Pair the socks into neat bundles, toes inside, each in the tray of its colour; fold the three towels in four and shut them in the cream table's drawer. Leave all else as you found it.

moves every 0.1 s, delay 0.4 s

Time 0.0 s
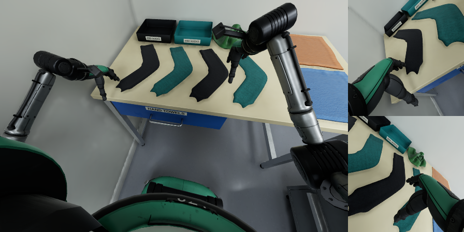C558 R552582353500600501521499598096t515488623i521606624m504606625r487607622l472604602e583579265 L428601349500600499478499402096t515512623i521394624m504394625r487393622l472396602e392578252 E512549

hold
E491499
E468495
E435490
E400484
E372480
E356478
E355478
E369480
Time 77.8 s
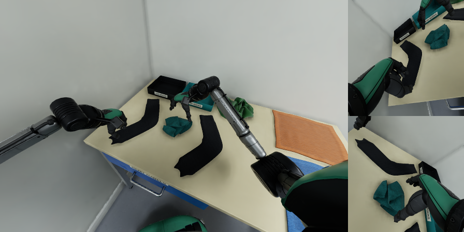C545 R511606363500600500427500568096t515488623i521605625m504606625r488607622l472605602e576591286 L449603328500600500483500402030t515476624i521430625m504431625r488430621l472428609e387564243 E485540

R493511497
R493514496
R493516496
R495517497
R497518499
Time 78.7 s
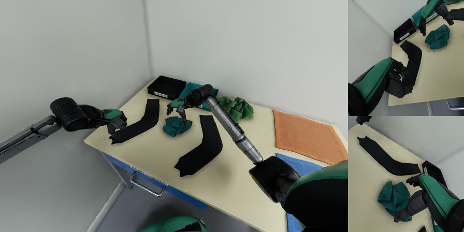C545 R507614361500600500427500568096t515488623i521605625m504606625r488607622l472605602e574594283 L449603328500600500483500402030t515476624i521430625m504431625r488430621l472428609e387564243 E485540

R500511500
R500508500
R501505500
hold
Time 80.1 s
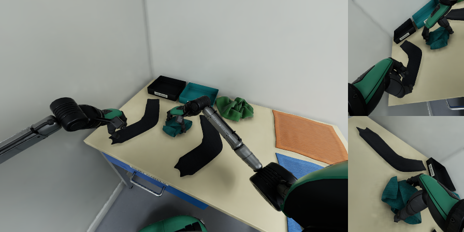C545 R506625361499600501427499568096t515488623i521605625m504606625r488607622l472605602e574596280 L449603328500600500483500402030t515476624i521430625m504431625r488430621l472428609e387564243 E485540

R500500500
hold
hold
hold
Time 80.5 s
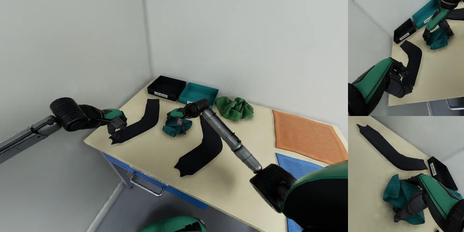C545 R506628361499600501427499568096t515488623i521605625m504607625r488607622l472605602e574596279 L449603328500600500483500402030t515476624i521430625m504431625r488430621l472428609e387564243 E485540

Rt500510501i500494501m500494500r500494500l501496502
Rt500515501i500489501m500489500r500489500l501492504
Rt500515501i500489500m500488500r500488500l501492504
Rt500512500m500488500r500488500
Rt500513500i500492499m500488500r500488500l500495502
Rt500513500i500489500m500488500r500488500l500491503
Rt500513500i500487500m500488500r500488500l500487503
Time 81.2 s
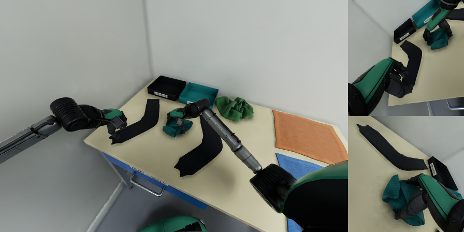C545 R506628361499600501427499568089t515496624i521599626m504601625r488601622l472601604e574596279 L449603328500600500483500402030t515476624i521430625m504431625r488430621l472428609e387564243 E485540

Rt500511500i501488500m500488500r500488500l500484502
Rt500509500i500488500m500488500r500488500l500487500
Rt500501500i500495500m500495500r500495500l500493500
Rt501514497i500492499m500496499r500495500l500495500
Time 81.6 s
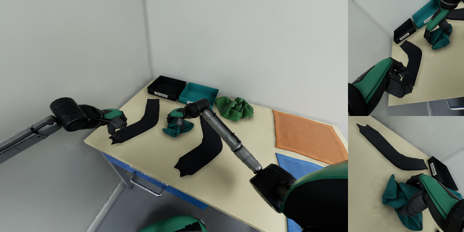C545 R506628361499600501427499568060t515512624i520587625m504587625r488586622l472593608e574596279 L449603328500600500483500402030t515476624i521430625m504431625r488430621l472428609e387564243 E485540

Rt503530490i500484496m500492497r500496500l500495500
Rt504541483i500478493m500488496r500495500
Ri499481494m500488497r500494500l500495500
Rt502517493i499488497r500494500l500495500
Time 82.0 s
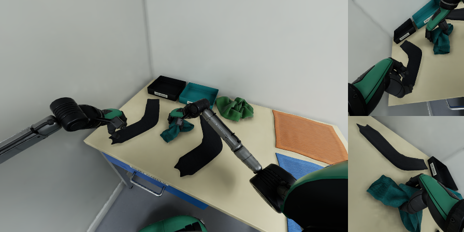C545 R506628361499600501427499568037t515521625i521573625m504574625r488573622l472576609e574596279 L449603328500600500483500402030t515476624i521430625m504431625r488430621l472428609e387564243 E485540

Rt501510497i499490498m500494499r500495500l500495500
Rt501505500i500492499m500495500r500495500l500495500
Rt500501501i500495499m500496500r500495499l500496500
Rt500499501i500496500m500497500r500495499l500496500
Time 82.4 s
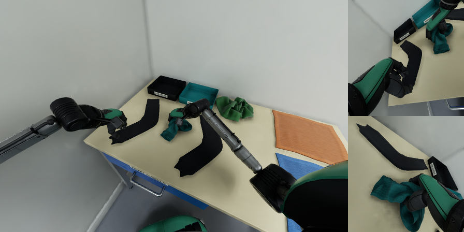C545 R506628361499600501427499568008t516543618i521563623m504567623r488569622l472571609e574596279 L449603328500600500483500402030t515476624i521430625m504431625r488430621l472428609e387564243 E485540

Rt499499501i500497500r500496499l500497500
Rt499498501i500499500m500499500r500497500
Rt499498501r500497500
Rt499498500l500499500
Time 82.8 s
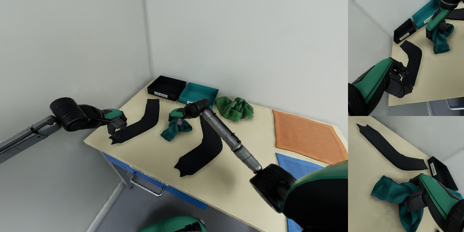C545 R506628361499600501427499568010t516539621i521563624m504565625r487564622l472565609e574596279 L449603328500600500483500402030t515476624i521430625m504431625r488430621l472428609e387564243 E485540

Rt499498500
Ri500500501
Rt499499501
Ri500501500
hold
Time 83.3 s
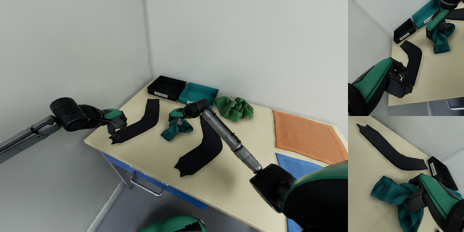C545 R506628361499600501427499568015t516533623i521562625m504564625r487560622l472561609e574596279 L449603328500600500483500402030t515476624i521430625m504431625r488430621l472428609e387564243 E485540

Rr500498500l500499500
Ri500499500
hold
Rm500500501
hold
Rm500499500
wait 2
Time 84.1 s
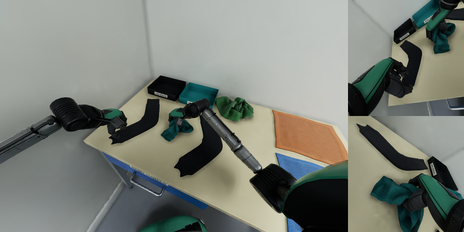C545 R506628361499600501427499568018t515531624i521563625m504564626r487559622l472560609e574596279 L449603328500600500483500402030t515476624i521430625m504431625r488430621l472428609e387564243 E485540

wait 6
Rt500497501i500503501m500503501r500503500l500503501
Rt499483502i501517503m500517502r500514502l498514502
Rt500467501i500533501m500531501r500536501l498532499
Rt500465499i500530500m500533499r501539499l501536494
Rt500470496i500522497m500523498
Rt500480495i500510498l502512495
Rt500488496
Rt501500500
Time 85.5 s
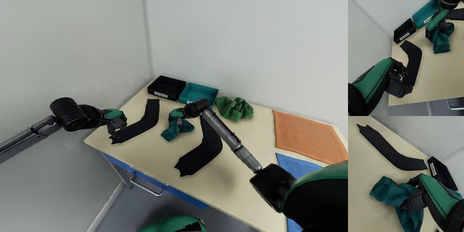C545 R506628361499600501427499568047t515517627i521579628m504579627r487574624l470575611e574596279 L449603328500600500483500402030t515476624i521430625m504431625r488430621l472428609e387564243 E485540

Rt500506502
hold
hold
R500499500
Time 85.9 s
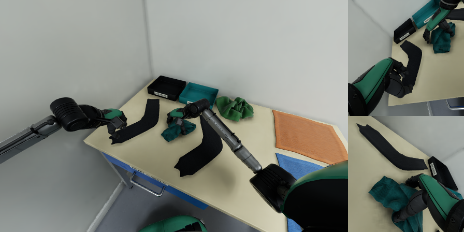C545 R506628361499600501427499568096t515486622i521602625m504602625r488602622l472601604e574596279 L449603328500600500483500402030t515476624i521430625m504431625r488430621l472428609e387564243 E485540

hold
hold
hold
hold
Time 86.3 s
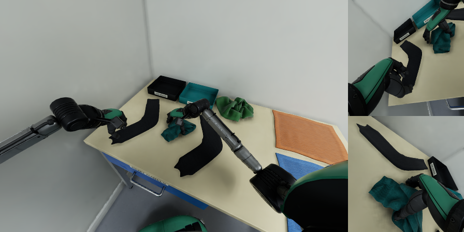C545 R506628361499600501427499568096t515491624i521602625m504602625r488602622l472601604e574596279 L449603328500600500483500402030t515476624i521430625m504431625r488430621l472428609e387564243 E485540

hold
R500499500
hold
hold
hold
hold
hold
hold
R500499500
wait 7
R500496500
R500492500
R501487500
R500483499
R500480500
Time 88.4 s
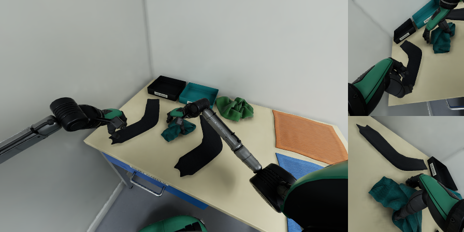C545 R506628361499600501427499568095t515491624i521602625m504602625r488602622l472601604e574596279 L449603328500600500483500402030t515476624i521430625m504431625r488430621l472428609e387564243 E485540

R500479500
R502478501500502499500
R504478503499504499500
R508479505499504500500
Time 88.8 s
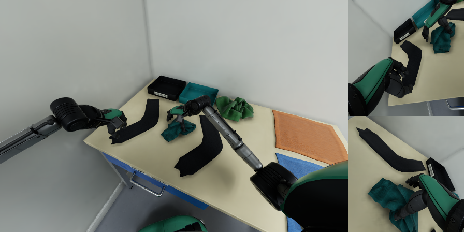C545 R506623361499600501427498568095t515492624i521602625m504602625r488602622l472601604e575596280 L449603328500600500483500402030t515476624i521430625m504431625r488430621l472428609e387564243 E485540

R510481507500504500500
R512483508500504500500
R512486508500504499500
R511489507500503500500
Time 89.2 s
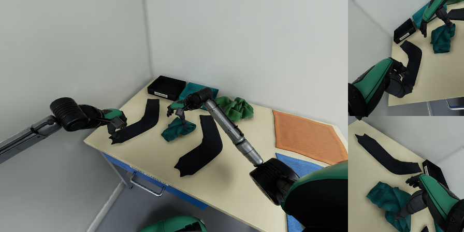C545 R507615361500600501429499570095t515492624i521602625m504602625r488602622l472601604e575594283 L449603328500600500483500402030t515476624i521430625m504431625r488430621l472428609e387564243 E485540

R508493505500502500500
R504496502
hold
hold
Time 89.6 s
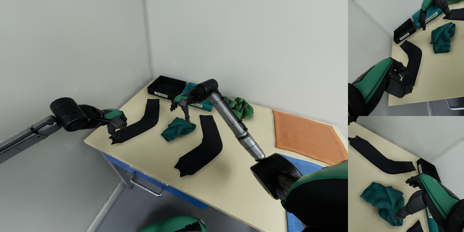C545 R511608364500600500433499574095t515492624i521602625m504602625r488602622l472601604e575592285 L449603328500600500483500402030t515476624i521430625m504431625r488430621l472428609e387564243 E485540

hold
R496500496t500505500i500495500m500494500r500495500l500496502
R493500492t500511500i500489500m500489500r500490500l501491504
R488501486500499500500t500511500i500489500m500488500r500489500l501491504
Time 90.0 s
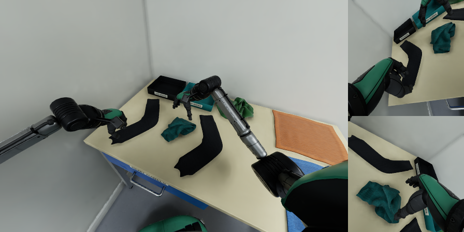C545 R513606366500600500434500575095t515492624i521602625m504602625r488602622l472601604e576591286 L449603328500600500483500402030t515476624i521430625m504431625r488430621l472428609e387564243 E485540

R485503482t500510500i500490500m500488500r500489500l501491503
R482505479500498500500t500512500i500489500m500488500r500489500l500490502
R481506479500498501500t500512500i500489500m500488500r500489500l500488501
R482508480500497501500t500510500i500491500m500495500r500491500l500495500
R484510482t500503500m500496500l500497500
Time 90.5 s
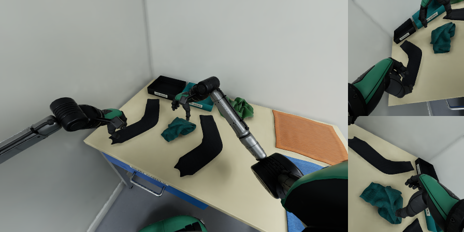C545 R511606363500600500434499575076t515501625i521592626m504592625r488593622l472594608e576592285 L449603328500600500483500402030t515476624i521430625m504431625r488430621l472428609e387564243 E485540

R486512484500497500500t500502500l500498500
R488513486501497500500t500502500i500497500
R491515488t500512498i500493498m500496499
R493518490t500502500i500498500m500499500
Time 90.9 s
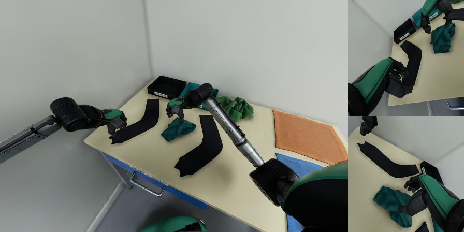C545 R504609355499600501432499573050t515514625i521579626m504579625r488580622l473581609e574595282 L449603328500600500483500402030t515476624i521430625m504431625r488430621l472428609e387564243 E485540

R495520493t500499500i500502500
R496521495
R497517497t500497500
R498512498
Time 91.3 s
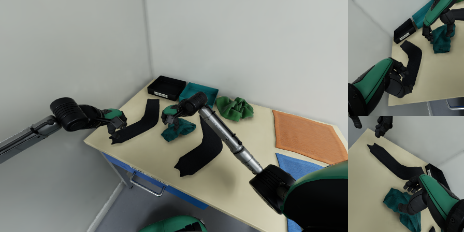C545 R499614349499600501429498571043t515518624i521575625m504577625r488578622l473579609e574597278 L449603328500600500483500402030t515476624i521430625m504431625r488430621l472428609e387564243 E485540

R500506499
hold
hold
R500500500
